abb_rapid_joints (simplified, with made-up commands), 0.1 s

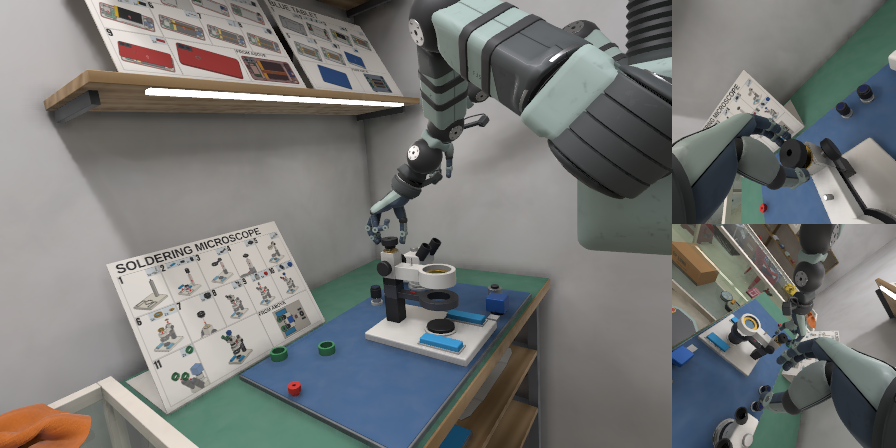R joints 155 38 14 97 6 -60 -93, 472 -237 344, -1 0 -100, 9 100 0, 42, tips 13 12 104, 20 67 105, 6 67 105, -8 34 55. L joints 135 -12 47 100 50 -3 28, 505 -21 225, 0 0 -100, -98 -18 0, 44, tips 13 -11 105, 20 -67 105, 5 -67 105, -8 -34 55. Torso joints 779. Base. Camera 41 677 420, 65 -74 -18, -76 -65 -11
T_ROB_R: MoveAbsJ [154.6,37.7,14.1,96.8,5.7,-60.1,-92.7], v10, fine, tool0;
T_ROB_R: g_MoveTo 42.3;
T_ROB_R: Set_thumb [12.8,11.8,104.4];
T_ROB_R: Set_index [19.8,66.6,105.3];
T_ROB_R: Set_middle [5.7,67.0,104.9];
T_ROB_R: Set_ring [-8.4,33.9,55.2];
T_ROB_L: MoveAbsJ [135.1,-12.5,47.2,100.3,50.3,-3.0,28.1], v10, fine, tool0;
T_ROB_L: g_MoveTo 43.8;
T_ROB_L: Set_thumb [13.1,-11.0,105.0];
T_ROB_L: Set_index [19.8,-67.4,105.5];
T_ROB_L: Set_middle [4.9,-67.4,105.2];
T_ROB_L: Set_ring [-8.1,-33.8,55.2];
Set_torso [779.0];
Set_base [0.0,0.0,0.0];

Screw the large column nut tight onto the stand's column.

T_ROB_R: MoveAbsJ [154.6,37.8,14.0,96.8,5.7,-60.1,-92.8], v10, fine, tool0;
T_ROB_R: g_MoveTo 42.1;
T_ROB_R: Set_thumb [12.8,11.6,104.4];
T_ROB_R: Set_index [19.8,66.8,105.3];
T_ROB_R: Set_middle [5.7,66.9,104.9];
T_ROB_R: Set_ring [-8.4,33.8,54.9];
T_ROB_L: MoveAbsJ [135.1,-12.6,47.2,100.2,50.3,-3.1,28.0], v10, fine, tool0;
T_ROB_L: g_MoveTo 41.7;
T_ROB_L: Set_thumb [13.1,-12.0,105.0];
T_ROB_L: Set_index [19.8,-65.4,105.5];
T_ROB_L: Set_middle [4.9,-65.4,105.2];
T_ROB_L: Set_ring [-8.1,-33.8,55.3];
Set_base [0.1,0.0,0.0];
